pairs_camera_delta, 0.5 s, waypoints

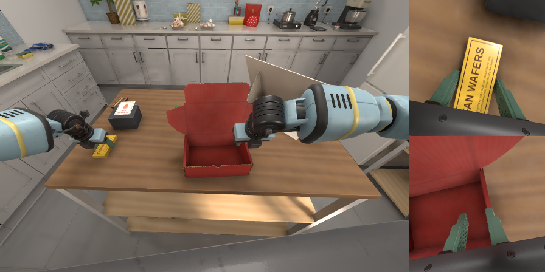R 144 23 547, -2 34 94, 100 -3 4, 30. L -448 41 675, -1 41 91, 100 -2 2, 58. Base. Head -7 46. Camera 533, 0 -69 -72

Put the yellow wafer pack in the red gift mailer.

R: position x=+0 y=+0 z=+0 | L: position x=+0 y=+0 z=+1 rotation rx=+0.1 ry=+0.0 rz=+0.1 grip=-11 | base forward=+0 left=+0 turn_left=+0.0
